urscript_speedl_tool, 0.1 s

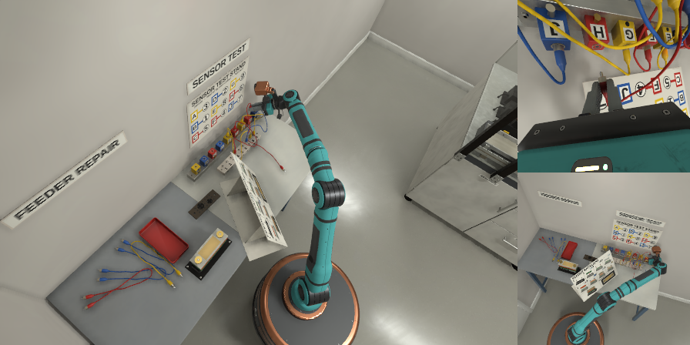R 140 1193 1123, -87 48 9, -10 1 -100, 13. Camera 1339, 13 85 51, 99 -15 0

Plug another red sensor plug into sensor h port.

speedl(in_tool([0.003, 0.003, 0.001, 0.00, 0.00, 0.00]), a=5)
rq_move(255)
